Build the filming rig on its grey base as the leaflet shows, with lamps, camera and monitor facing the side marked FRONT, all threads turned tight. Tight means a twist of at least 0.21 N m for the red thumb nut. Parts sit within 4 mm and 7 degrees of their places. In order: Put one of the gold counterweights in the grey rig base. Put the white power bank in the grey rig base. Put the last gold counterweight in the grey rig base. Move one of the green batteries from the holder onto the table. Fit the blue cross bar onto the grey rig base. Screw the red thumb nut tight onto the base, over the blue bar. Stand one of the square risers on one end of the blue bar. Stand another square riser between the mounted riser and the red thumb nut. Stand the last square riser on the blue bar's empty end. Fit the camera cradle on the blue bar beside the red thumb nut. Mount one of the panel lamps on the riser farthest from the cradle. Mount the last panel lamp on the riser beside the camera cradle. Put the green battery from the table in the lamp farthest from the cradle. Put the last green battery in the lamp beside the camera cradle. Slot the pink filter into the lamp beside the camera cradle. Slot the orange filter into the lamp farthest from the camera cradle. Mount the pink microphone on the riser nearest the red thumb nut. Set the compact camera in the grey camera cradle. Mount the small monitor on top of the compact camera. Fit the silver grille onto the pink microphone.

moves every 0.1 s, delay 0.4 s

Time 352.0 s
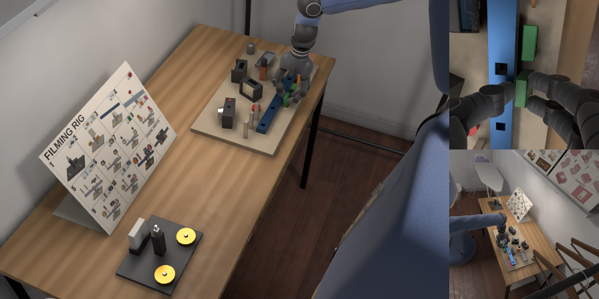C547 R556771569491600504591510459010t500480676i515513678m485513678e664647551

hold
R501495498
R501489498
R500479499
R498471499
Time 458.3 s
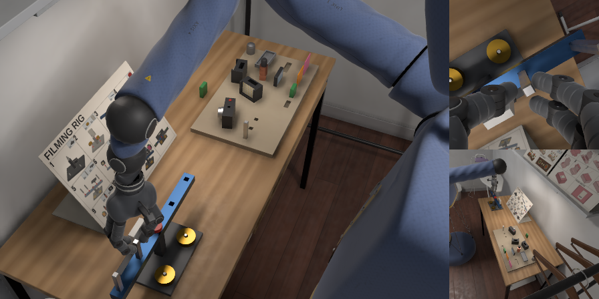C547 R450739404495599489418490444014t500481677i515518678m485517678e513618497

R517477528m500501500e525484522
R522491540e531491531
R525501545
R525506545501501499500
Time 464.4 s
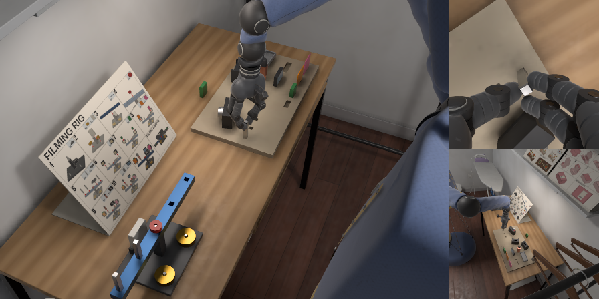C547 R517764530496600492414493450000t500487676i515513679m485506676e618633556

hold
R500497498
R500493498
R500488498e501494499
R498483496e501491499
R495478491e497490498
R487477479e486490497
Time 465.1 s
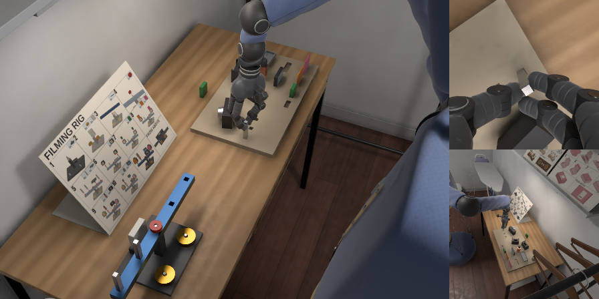C547 R517763530496600492414493450000t500488676i515513679m485504675e618633556

R479476467e476489496
R475477460e469488495
R473479458500499500500e466488494
R474480458499498500500e467489493
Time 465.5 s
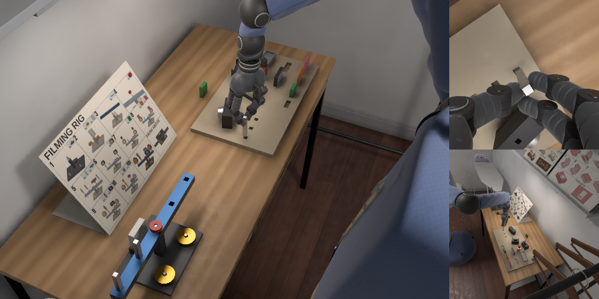C547 R513754524496600492414492450000t500488676i515513679m485504675e616628555

R474479458e465491491
R474479459e465490490
R473479458500499500500e463489488
R473480457e463489487
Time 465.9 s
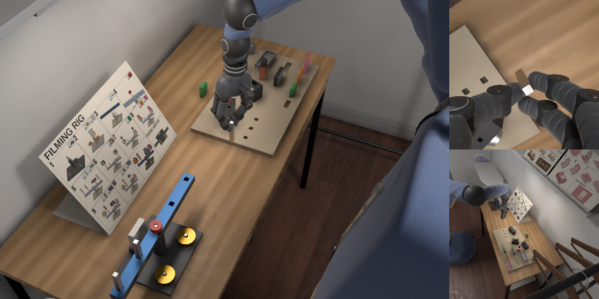C547 R502745506496600492415493449000t500488676i515513679m485504675e601622552

R473480457499499500500e465488486
R474480458499499500500
R474481458500499500500
R474486459
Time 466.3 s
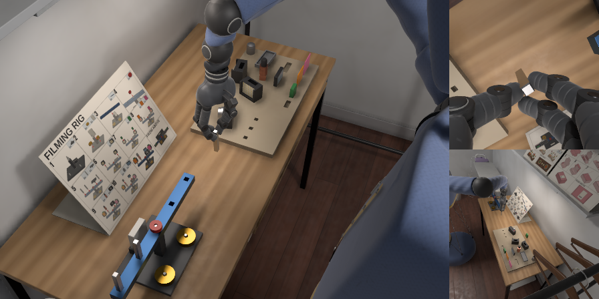C547 R491737490497600492415493448000t500488676i515513679m485504675e583616546

R476492462t500507497i500487495e466497483
R484500473e477501489
R492506486e489506497
R498506495e497507501
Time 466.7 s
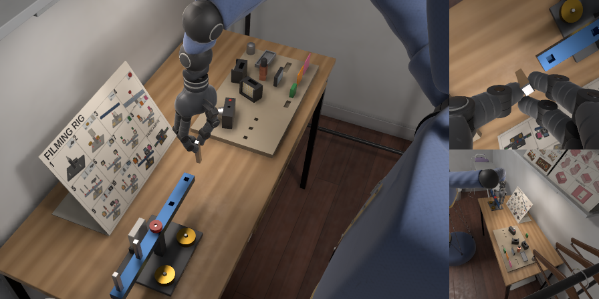C547 R478730470497600492416493447000t500488676i515513679m485504675e566611538

hold
hold
hold
R500500498497500502500
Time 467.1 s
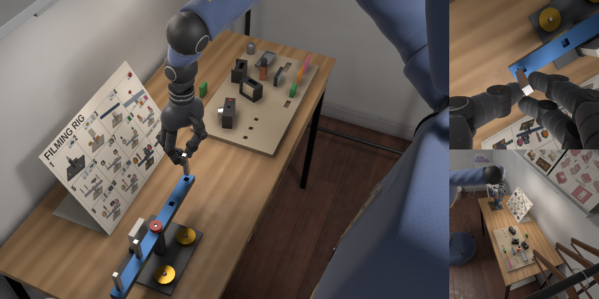C547 R474732464497600492416493447000t500488676i515513679m485504675e559611534

R501502500495500503500
R502503501496500503500
R501503500
R500502498
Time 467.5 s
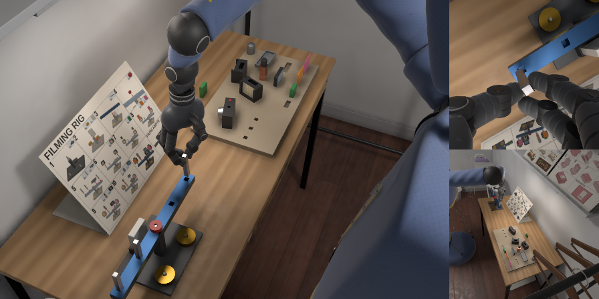C547 R474732464496599490416491447000t500488676i515513679m485504675e560613535

hold
hold
hold
hold
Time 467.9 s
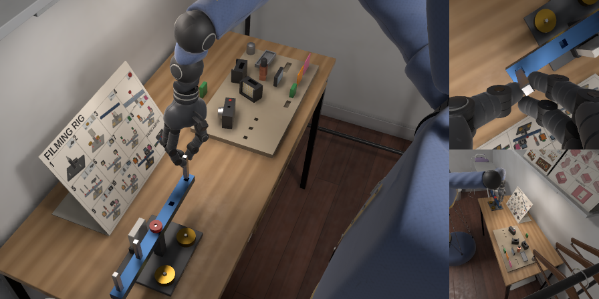C547 R475733465493599486416487447000t500488676i515513679m485504675e563616538

hold
R500499498
hold
R500501498
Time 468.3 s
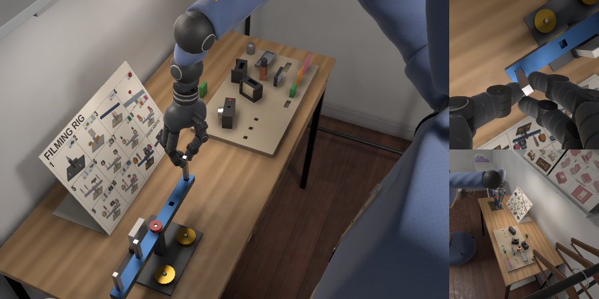C547 R475733465493599486416487447000t500488676i515513679m485504675e564616538

R500502499i500486494
R500503499
R500503499
R500504498
R500504498500499500500
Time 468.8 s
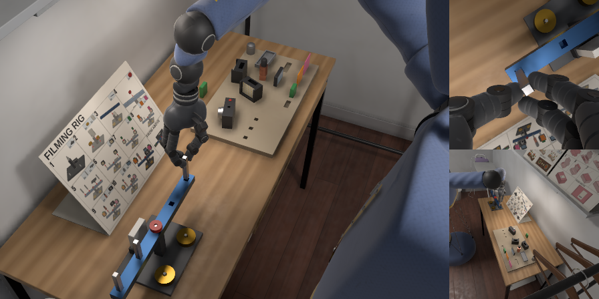C547 R475734465493599486416487447000t500488676i515513679m485504675e563616538

R500503499
R500503499500498500500
R500504498
R500504498500498500500
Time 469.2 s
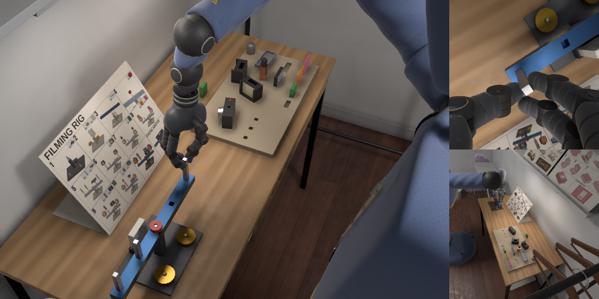C547 R474737465493599486416487447000t500488676i515513679m485504675e563618538

R500503499
R500503499
R500502498
R500499499
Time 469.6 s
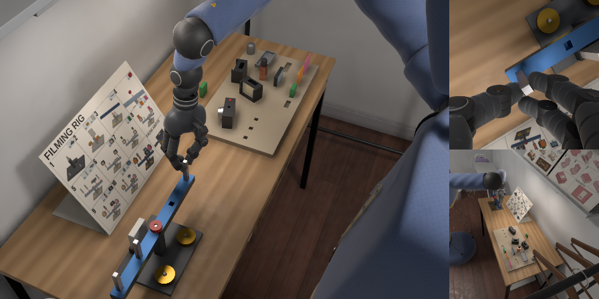C547 R474738465494599486418487445000t500488676i515513679m485504675e562619539

hold
R500499499
hold
hold
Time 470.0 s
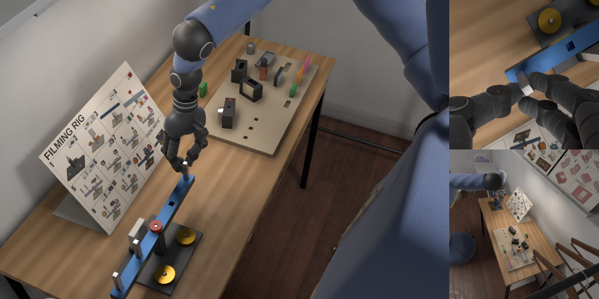C547 R474739465494599486418487444000t500488676i515513679m485504675e562620539

hold
Rt500506498i500488495
Rt500503499i500494498
Rt500499500i500501500
Rt500498500i500502500m500502500
Rt500497500i500503500m500504500
Rt500496500i500503500m500505501
R501499498t500495500i500504499m500509501
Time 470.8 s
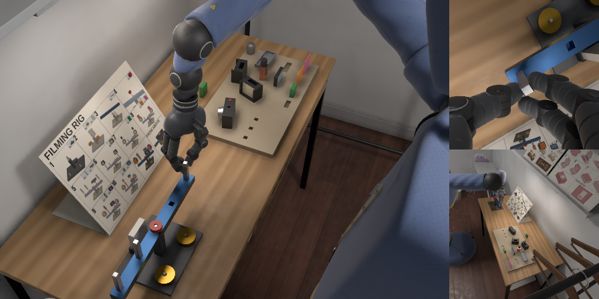C547 R474739465494599486418487444000t500487676i515514679m485504675e562620539

Rt500497500i500502499m500509502
hold
Rm500505501
Rm500503501
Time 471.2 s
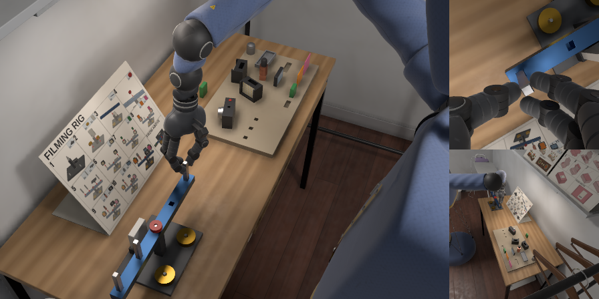C547 R475739465494599486418487444008t500483676i515517679m485509676e562620539

hold
Ri500499500
hold
hold
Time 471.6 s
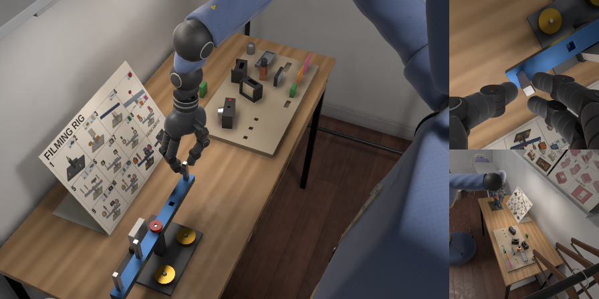C547 R475739465494599486418487444014t500481676i515518678m485517678e562620539

R500492498
R500484500t500496500i500504500m500505500
R505476510501499500500t500487500i500513500m500513500
R511475522501498500500t500480500i500521500m500520500
R515483536500495500500t500483500m500517500e534491512
R518495544500492499500m500511500e535497513
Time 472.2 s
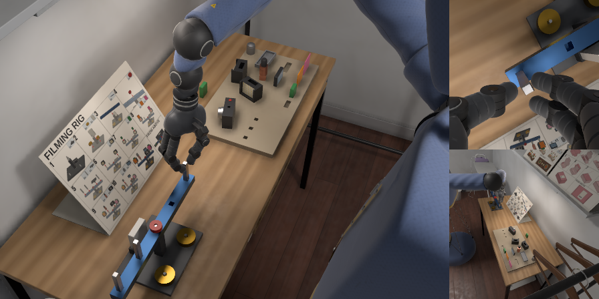C547 R474736465494599486418487444015t500481676i515518678m485518678e563618539

R519502548501488499500t500496500e533500512
R519504547502485499500e529501510
R518504543502484499500e524500508
R516504539502483500500e521499506
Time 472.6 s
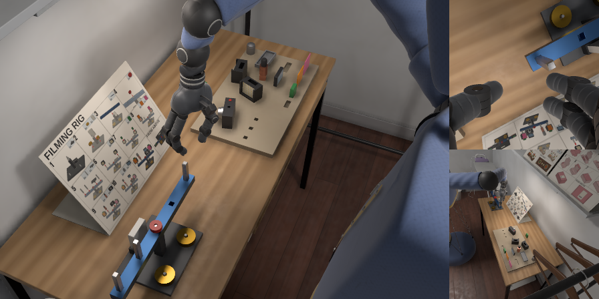C547 R481729480494599486423487438054t500461677i515537678m485537678e577614543

R516504537502482500500e518498504
R516504537502482499500e517498504
R515503538502482500500e515498503
R516503538502482500500
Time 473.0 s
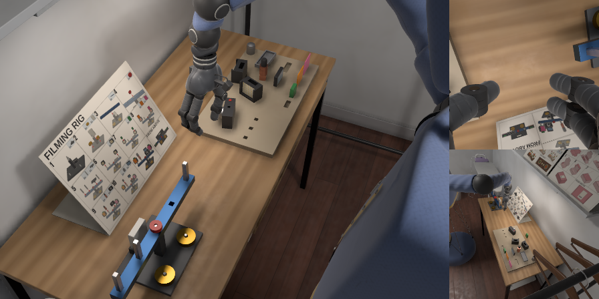C547 R489732500498599486440488421056t500460677i515539678m485539678e588613547

R516504537503483500500
R516504537503482500500
R516503538502482500500e511498501
R516504537502482500500e511497501
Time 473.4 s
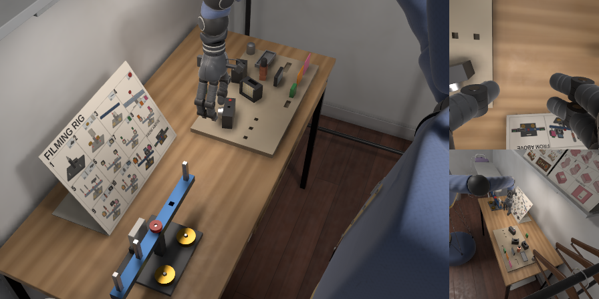C547 R496734518501599488464489407056t500460677i515539678m485539678e596612548

R516503537502482500500e511498501
R516504538502483501500e512501502
R516504538502483501500e511501502
R515503538502482501500e510503502
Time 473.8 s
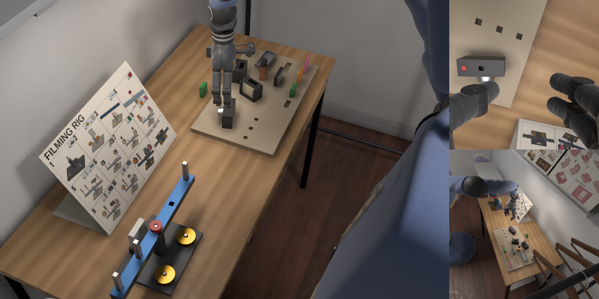C547 R503737535504600491491491401056t500460677i515539678m485539678e602611549

R515503537502482501500e513514506
R516503537502482501500e515517507
R517503538502482501500e511509504
R517504538502482501500e508505502
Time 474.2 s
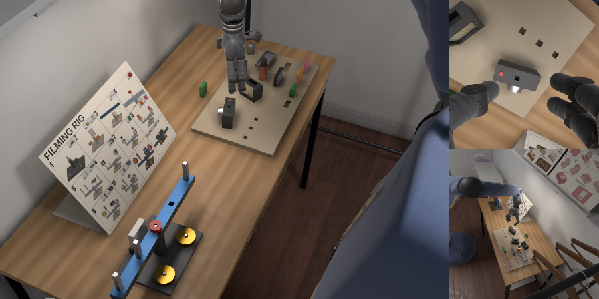C547 R511739555504600494522493403056t500460677i515539678m485539678e608611550

R515503537502482501500e509509503
R516503537502482501500e511516505
R516504538502483501500
R517504538501483501500
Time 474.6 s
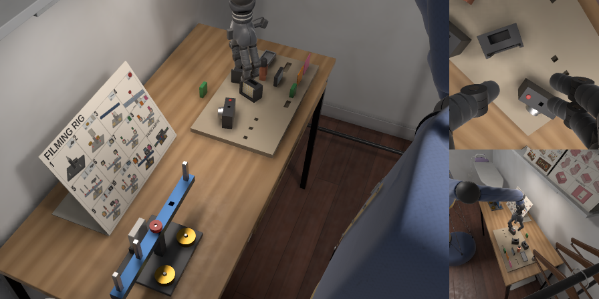C547 R518741572504600497548495412056t500460677i515539678m485539678e614615552

R516503537501482502500e507510503
R516503538501482502500e508518505
R517504541502483501500e504516504
R519506543502483501500e501517504
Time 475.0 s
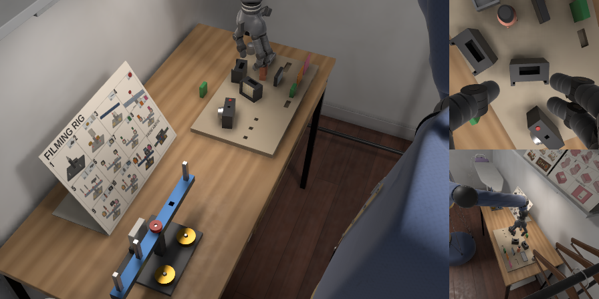C547 R525744588503600498567497426056t500460677i515539678m485539678e619619553

R519510544501485501500e498520504
R519518542501489501500
R514526535501493501500e490527505
R510531525501496501500e491531505
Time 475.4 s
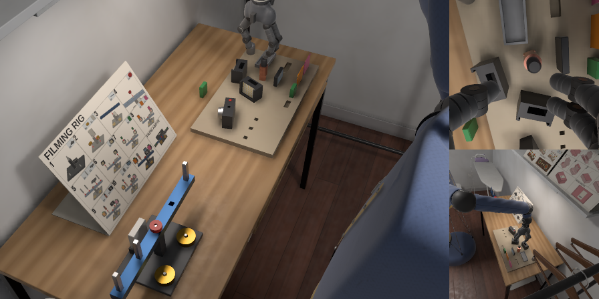C547 R532746607501600499585499447056t500460677i515539678m485539678e622625554

R506528513501498500500e492525503
R502518503
R500507498
hold
